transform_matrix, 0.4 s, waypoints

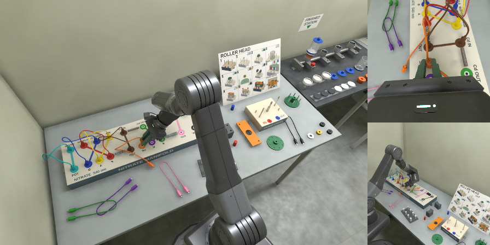R 600 27 92, 15 65 -75, 97 -23 0, 14. Base. Camera 58 265 1009, 45 -40 -80, -61 -79 5
matrix: 0.170 0.974 0.148 0.600 0.730 -0.226 0.645 0.027 0.662 -0.002 -0.749 0.092; gripper: 0.014
base: 0.000 0.000 0.000

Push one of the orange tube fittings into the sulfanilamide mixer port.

matrix: 0.171 0.974 0.151 0.600 0.729 -0.228 0.645 0.027 0.663 0.000 -0.749 0.092; gripper: 0.000
